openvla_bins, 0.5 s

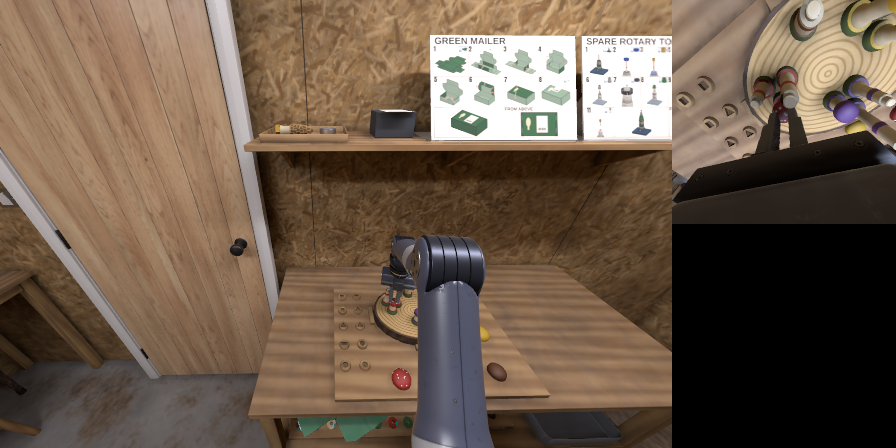R 213 269 817, 0 88 48, 97 12 -21, 14. Base. Camera 760, 0 -87 -49

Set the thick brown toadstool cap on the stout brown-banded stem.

170 95 75 128 131 130 152 128 128 128
